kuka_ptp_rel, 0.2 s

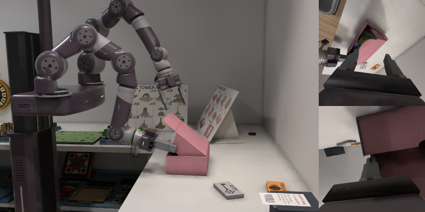R joints -20 51 60 82 19 -88 4, 491 -107 861, 97 1 -25, -1 100 -1, 2. L joints -14 14 32 101 6 13 -53, 477 77 1003, 33 -11 -94, 85 47 24, 74. Torso joints 758. Base. Camera 680 -1350 1208, -19 97 -15, 98 19 -2

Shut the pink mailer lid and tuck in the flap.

R: GRIP(3.0)
L: PTP_REL {A1 -2.01, A2 7.14, A3 -3.35, A4 -9.64, A5 5.34, A6 13.47, A7 -14.99}
